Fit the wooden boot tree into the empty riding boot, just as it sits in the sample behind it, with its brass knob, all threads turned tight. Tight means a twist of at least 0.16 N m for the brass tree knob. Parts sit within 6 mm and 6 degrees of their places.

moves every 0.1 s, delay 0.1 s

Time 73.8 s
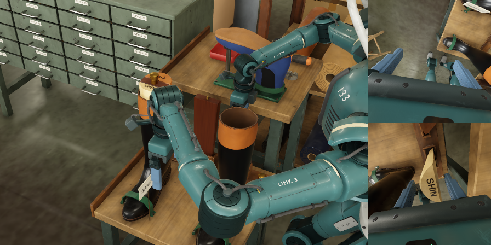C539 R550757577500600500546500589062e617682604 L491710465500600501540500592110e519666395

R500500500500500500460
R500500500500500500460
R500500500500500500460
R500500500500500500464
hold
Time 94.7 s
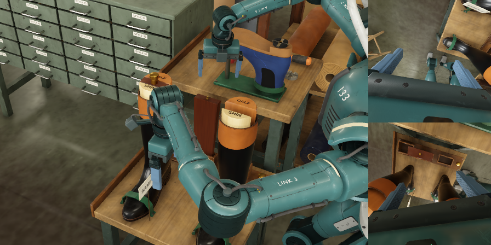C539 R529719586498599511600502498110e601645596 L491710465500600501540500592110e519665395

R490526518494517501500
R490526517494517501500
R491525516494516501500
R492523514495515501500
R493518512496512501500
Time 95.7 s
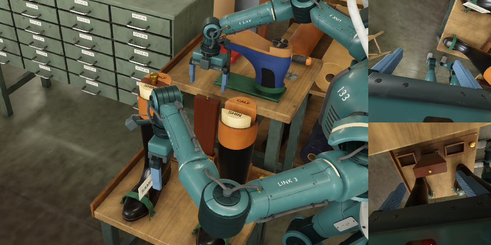C539 R522738599498600495589500455110e594660596 L491710464500600501540500592110e519665395

R500508500
R500517500
R500527500500501500500
R501531500
R501530500
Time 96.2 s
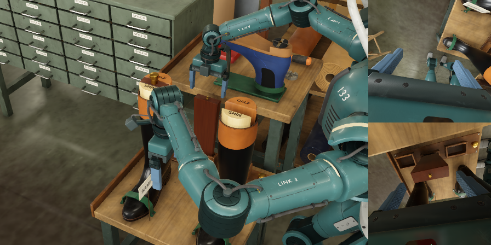C539 R522746599497600495589500454110e593663595 L491710465500600501540500592110e519665395

R500525500
R500521499
R500516499
R500509500
hold
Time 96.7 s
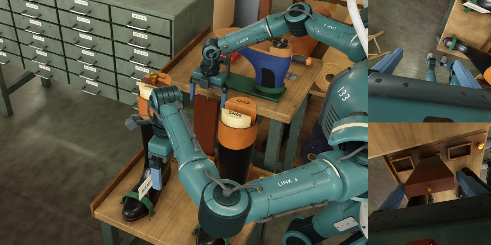C539 R522758599498600495589500454110e591670594 L491710465500600501540500592110e519665395

hold
R500500500500500500460
R500500500500500500460
R500500500500500500460
R500500499500500500460
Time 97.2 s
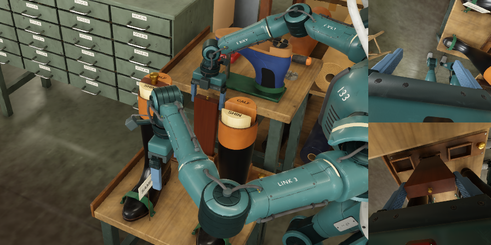C539 R522758599497600495589500454093e591671594 L491710465500600501540500592110e519665395

R500500500500500500490
R500500500500500500490
R500500500500500500490
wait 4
R500490501e501491501
R500478501
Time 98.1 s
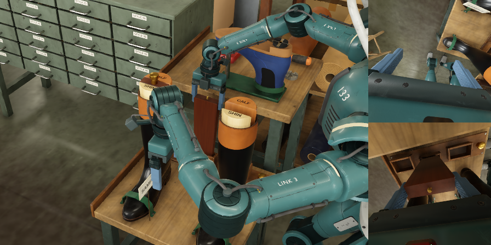C539 R522758599497600495589500454092e591671594 L491710465500600501540500592110e519665395

R500463502
R501456501
R501451501
R501450500
R501448498
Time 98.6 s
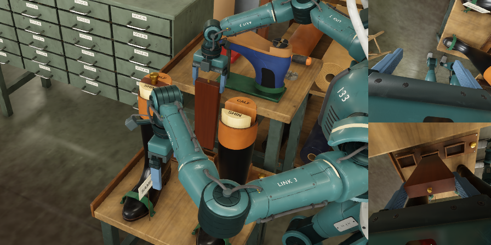C539 R522737600498600496589500454092e594661596 L491710465500600501540500592110e519666395

R501445497501500500500e507471499
R501444497
R502444496501500500500
R502444496
R502445497
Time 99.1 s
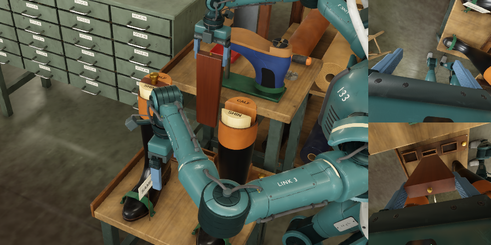C539 R523709598498600497589500454092e598647596 L491710465500600501540500592110e519666395

R501445496501500500500
R501444496
R501444495501499500500
R503445495e498476487
R505446491501500500500
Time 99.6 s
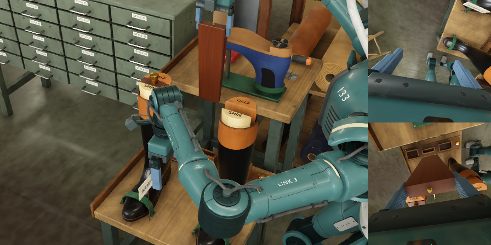C539 R524680596499600498589500455092e599637592 L491710465500600501540500592110e519666395

R507447487
R510450481501500500500
R514453476
R518459470
R521463464
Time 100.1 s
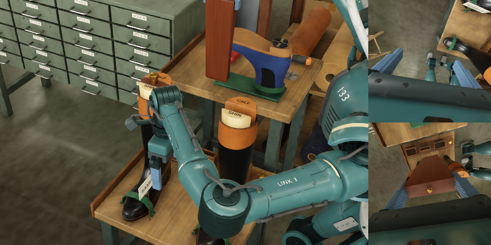C539 R530655587499600500589500454092e600625585 L491710465500600501540500592110e519666395

R523469460e516481493
R522474458e515482492
R520479454e512484491
R516485449e506486490
R509493447e500488488
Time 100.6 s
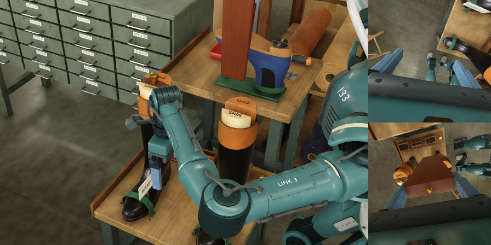C539 R541641565499600500589501454092e608616581 L491710465500600501540500592110e519666395

R504500446e495489485
R500504450e492491484
R499506454e490492484
R498505464e491493486
R499503475e494496490
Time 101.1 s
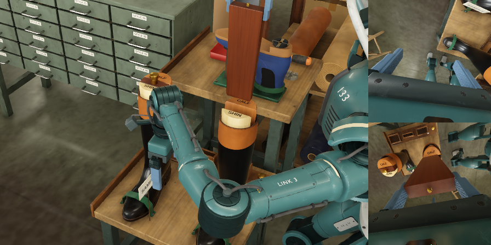C539 R542642539500600500589501454092e606610574 L491710465500600501540500592110e519666395

R500501488e497498494
R500499496e499499498
hold
hold
R500506502499499500500
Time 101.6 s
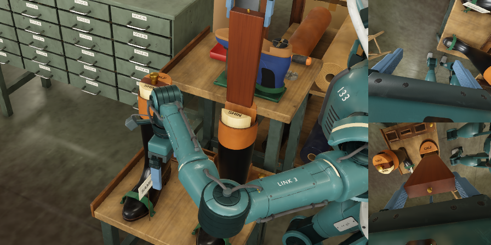C539 R542643535499600500589501454092e604609571 L491710465500600501540500592110e519665395

R500513504
R500521503499500500500
R500525501
R500528500e501507508
R500532500e500507508
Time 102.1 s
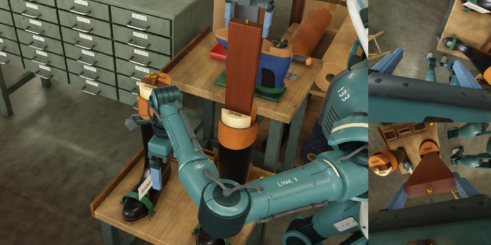C539 R542653536499600499589501455092e604612576 L491710465500600501540500592110e519666395

R500540500e498510510
R500548500e495513511
R500553499e493515510
R500555499e491515509
R501556499e489516508
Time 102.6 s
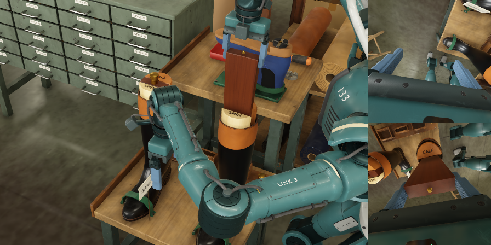C539 R542677535499600499589501455092e603618581 L491710465500600501540500592110e519666395

R501555499e487516506
R500555499e485517504
R500552499e484517502
R500546499
R500538499
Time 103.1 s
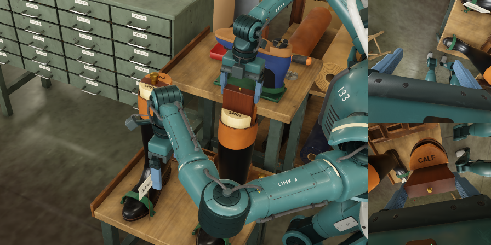C539 R542706535499600499589500455092e596627584 L491710465500600501540500592110e519665395

R500528500
R500521499
R500517499500500500500
R500515499
R500509500
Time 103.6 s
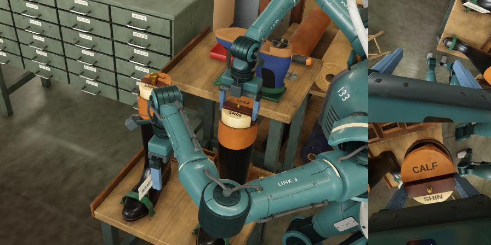C539 R542720535500600499589500455092e590633584 L491710465500600501540500592110e519665395

hold
hold
R501503501500500500514
R501501500
R500499500
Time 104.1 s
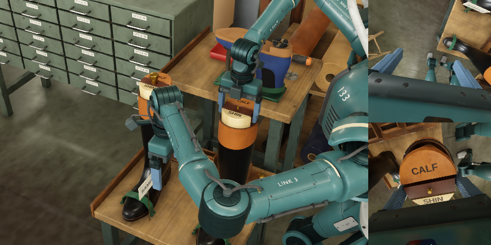C539 R542721535500600499589500455102e590634584 L491710464500600501540500592110e519666395

hold
hold
hold
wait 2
R500489500 L503501503501498497500
R501477501500499500460e510489501 L507501506502495494500
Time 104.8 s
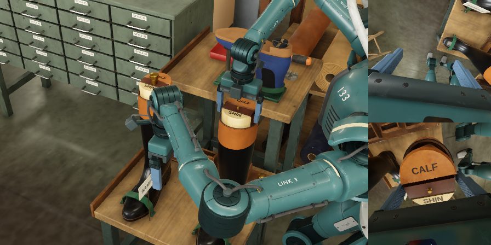C539 R542721535500600499589500455106e590634584 L491710465500600501540500592110e519665395

R503468505500496500460e516486503 L510501510503493491500
R507467510500492500460e520489507 L513502512504491489500
R510477515500486500500e522496513 L514503514505490487500
R513491519500482500500e521503516 L515502516505489486500
R514499522500481500460 L515502516505489486500
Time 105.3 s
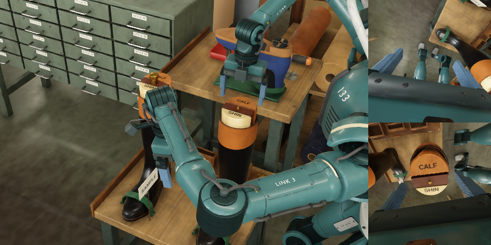C539 R545707539499600499594500466100e598629587 L496711470516598508527488596110e518668397

R515501523501481500461 L516502516505489486500
R514501522501481500500 L515502516505489486500
R515501522501480499500 L515502516505488485500
R514501522501480499500 L515501516505488486500
R515502521501481500500 L515501516505489486500
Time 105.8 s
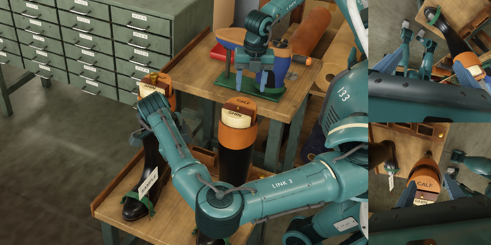C539 R552707550499600499600501501055e610634596 L504712478538590522501476597110e517672399

R514503521500481500500 L515501516506489486500
R514505520500481500500e521509509 L514501517506489486500
R513507518501481500500 L513500516505489486500
R513509517501480500500 L514500517505488485500
R513513516501480499500 L514501517505488486500
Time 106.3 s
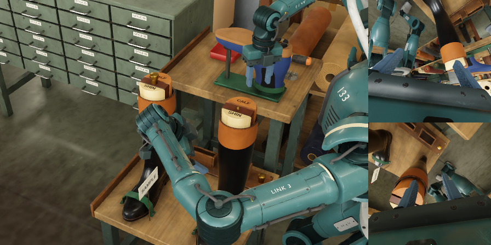C539 R559709560499600499594501535052e621639601 L512712487553575539475470592110e518678399

R512517515501481500500 L513501516505489486500
R511522511500481500500 L512500516505489486500
R510527508500481500500e509521507 L513500516506489486500e504510495
R509534506501480500500 L513500516506489486500
R508541503501481500500 L512500516505488486500
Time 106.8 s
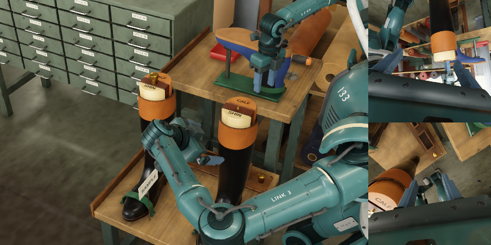C539 R565719567500600499575500566052e628648605 L519713496560556557449472581110e520684397

R507548501500482500500e497524504 L511500516505488485500
R507553500500483500500e494528503 L511501516505489485500
R506556500500486500500e492531502 L512500516505489486500
R505556499501490500500 L512500516505489486500
R504556499500494500500 L511500516506489486500
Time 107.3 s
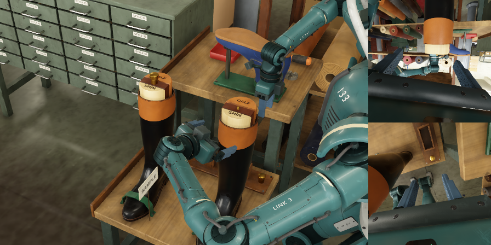C539 R569744568500600500551500586052e626661607 L525713504558534574427482566110e523691394

R504556500500497500500e489529498 L510500516506489486500e506511499
R504556501 L510500515505489487500e510517497
R504557501500500501500 L509500513504490488500e513523498
R502556500 L507500509503493491500e512522499
R502555500 L504500506502495494500e508514500
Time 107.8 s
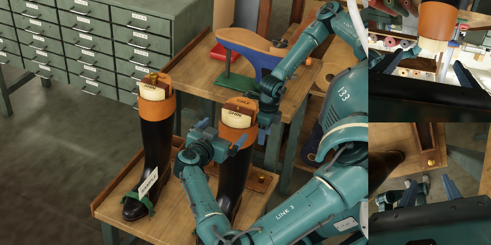C539 R571774568501600500545500589052e619676606 L530713512549514586413496550110e528700393

R503552500 L502500504501497497500
R503547500
R502537500
R501526500
R500512500
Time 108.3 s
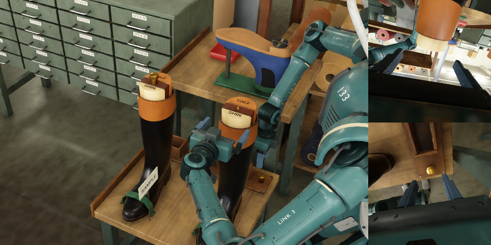C539 R572800567500600500546500589052e611690601 L531713514545509589411500545110e530704393

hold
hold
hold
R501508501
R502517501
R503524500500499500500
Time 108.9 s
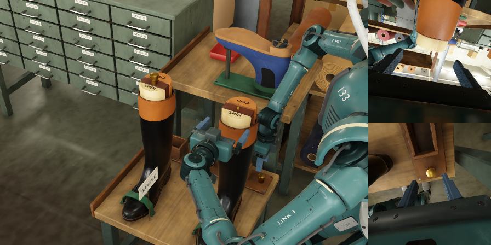C539 R572804568500600500546500589052e610692599 L531713514545509589411500545110e530704393

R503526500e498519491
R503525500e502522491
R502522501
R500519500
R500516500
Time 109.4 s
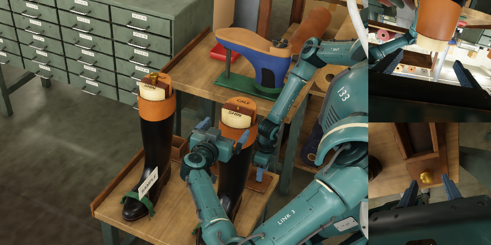C539 R574816568500600500545500589052e609701595 L531713514545510589411500545110e530704393

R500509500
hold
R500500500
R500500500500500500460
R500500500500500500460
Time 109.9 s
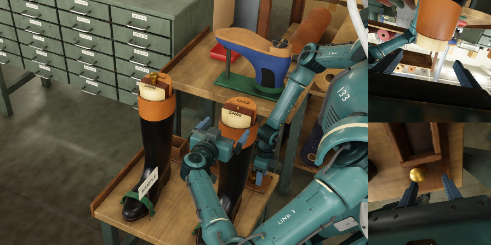C539 R574821568500600500545500589052e608704593 L531713514545509589411500545110e530704393

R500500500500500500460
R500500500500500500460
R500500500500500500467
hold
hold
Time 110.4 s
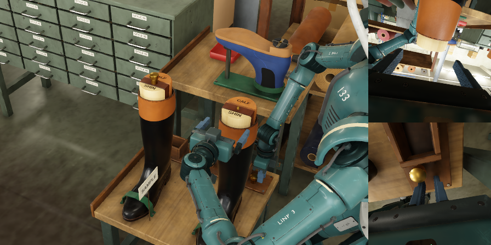C539 R574821568500600500545500589015e608704593 L531713514545509589411500545110e530704393

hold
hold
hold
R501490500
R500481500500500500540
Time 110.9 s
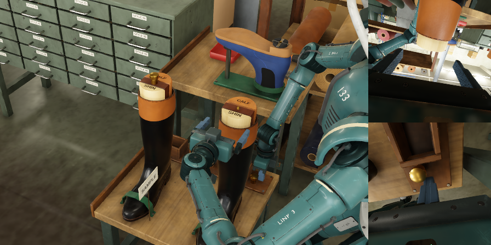C539 R574821568500600500545500589000e608704593 L531713514545509589411500545110e530704393

R493477500500500500540
R487481499500500500540
R483487498500500500540
R483492497500500499536
R488496499
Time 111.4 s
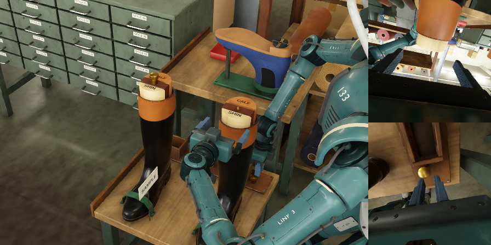C539 R570811567500600500545500589025e608699596 L531713514545509589411500545110e530704393

hold
R500501500
hold
hold
hold
R500507500
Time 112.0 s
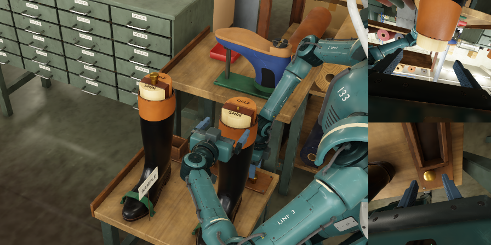C539 R566811567500600500545500589052e606699595 L531713514545509589411500545110e530704393

R499513500
R499517500
R499517501
R500517500500500501500
R500514500
